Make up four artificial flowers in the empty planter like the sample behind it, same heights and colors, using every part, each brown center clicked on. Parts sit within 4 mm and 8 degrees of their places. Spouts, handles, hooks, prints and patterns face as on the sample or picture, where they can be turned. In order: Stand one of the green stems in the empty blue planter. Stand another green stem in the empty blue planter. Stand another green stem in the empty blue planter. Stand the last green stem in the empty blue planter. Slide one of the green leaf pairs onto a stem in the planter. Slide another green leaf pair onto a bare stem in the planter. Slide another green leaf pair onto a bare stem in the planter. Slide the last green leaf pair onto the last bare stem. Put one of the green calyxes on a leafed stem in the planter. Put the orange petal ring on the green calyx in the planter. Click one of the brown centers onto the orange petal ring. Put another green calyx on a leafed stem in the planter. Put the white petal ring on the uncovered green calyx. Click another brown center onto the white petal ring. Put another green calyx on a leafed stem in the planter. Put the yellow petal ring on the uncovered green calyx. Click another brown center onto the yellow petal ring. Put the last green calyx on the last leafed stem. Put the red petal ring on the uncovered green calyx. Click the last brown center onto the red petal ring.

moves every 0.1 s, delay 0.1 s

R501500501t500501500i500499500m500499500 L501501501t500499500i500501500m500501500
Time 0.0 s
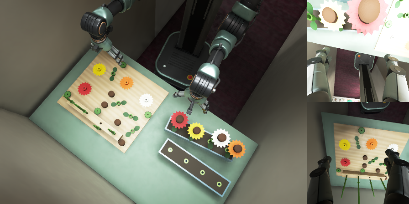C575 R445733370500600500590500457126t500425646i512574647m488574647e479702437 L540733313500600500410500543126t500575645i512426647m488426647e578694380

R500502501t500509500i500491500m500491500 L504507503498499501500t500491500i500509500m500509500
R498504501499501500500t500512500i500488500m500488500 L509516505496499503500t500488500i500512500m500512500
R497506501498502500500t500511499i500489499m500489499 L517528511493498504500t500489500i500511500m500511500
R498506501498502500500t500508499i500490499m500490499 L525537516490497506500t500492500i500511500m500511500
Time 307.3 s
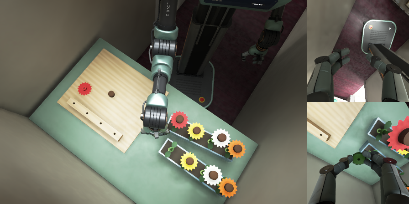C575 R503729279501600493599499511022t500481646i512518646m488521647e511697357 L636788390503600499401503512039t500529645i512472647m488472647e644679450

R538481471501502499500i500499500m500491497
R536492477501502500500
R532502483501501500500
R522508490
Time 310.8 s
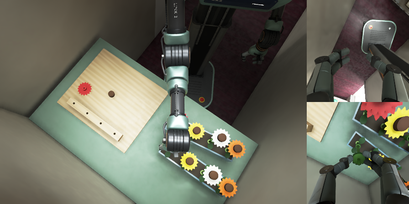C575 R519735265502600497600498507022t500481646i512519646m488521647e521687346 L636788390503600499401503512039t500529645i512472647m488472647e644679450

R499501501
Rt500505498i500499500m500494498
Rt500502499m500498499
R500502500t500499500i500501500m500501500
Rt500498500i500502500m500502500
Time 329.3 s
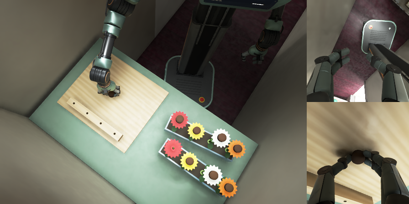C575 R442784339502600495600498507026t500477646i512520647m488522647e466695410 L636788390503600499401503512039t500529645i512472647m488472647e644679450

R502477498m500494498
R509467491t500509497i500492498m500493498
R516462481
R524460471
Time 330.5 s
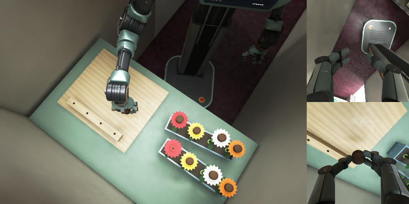C575 R470745306502600495600498507024t500479645i512520647m488522646e477701388 L636788390503600499401503512039t500529645i512472647m488472647e644679450

R535475460
R536476461
R536477462
R537478461
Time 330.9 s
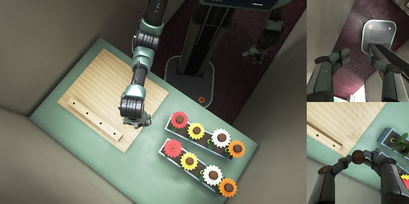C575 R485735289502600495600498507024t500479645i512520647m488522646e493701369 L636788390503600499401503512039t500529645i512472647m488472647e644679450

R538479461
R539481461
R539484463
R538486465
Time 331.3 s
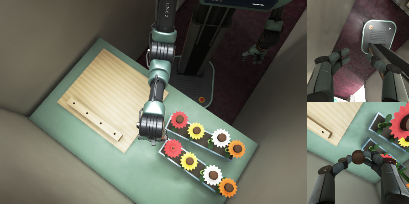C575 R501726273502600496600498508024t500479645i512520647m488522646e507693352 L636788390503600499401503512039t500529645i512472647m488472647e644679450

R535488469
R524493480
R514497488
R506500495
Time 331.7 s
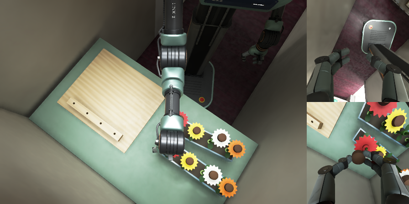C575 R513722261502600496600498508024t500479645i512520647m488522646e516683341 L636788390503600499401503512039t500529645i512472647m488472647e644679450

R501500499
hold
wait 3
R499501501
R498501502
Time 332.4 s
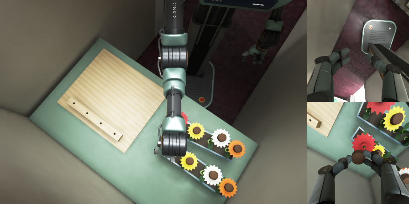C575 R514722260502600495600498508024t500479645i512520647m488522646e517682340 L636788390503600499401503512039t500529645i512472647m488472647e644679450

hold
hold
hold
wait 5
R510506507501500500500
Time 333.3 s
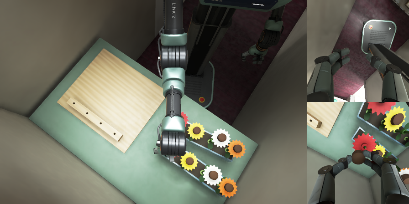C575 R514722261502600495600498507024t500479645i512520647m488522646e517682341 L636788390503600499401503512039t500529645i512472647m488472647e644679450

R518511513501500499500
R515511511501500499500
R506509505
R500509501
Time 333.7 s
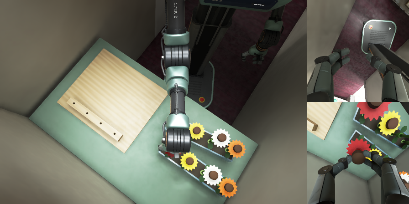C575 R519725264503600496600497507024t500479645i512520647m488522646e520685343 L636788390503600499401503512039t500529645i512472647m488472647e644679450

R499510500
R499510500
R500509501
R500506501
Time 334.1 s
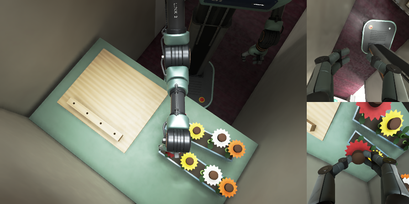C575 R519728264503600497600497507024t500479645i512520647m488522646e520686344 L636788390503600499401503512039t500529645i512472647m488472647e644679450

hold
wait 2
R500502501t500512496i500489496m500490497
Rt500526488i500479491m500480492
R501503501t500538477i500468484m500469485
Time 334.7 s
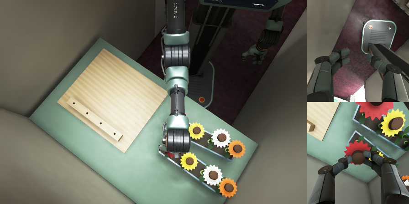C575 R519730264503600497600497507024t500479645i512519647m488521646e520686344 L636788390503600499401503512039t500529645i512472647m488472647e644679450

R501504501t500541474i500466483m500467484
R500507501m500467484
R499512501t500539475i500466482
R499516501
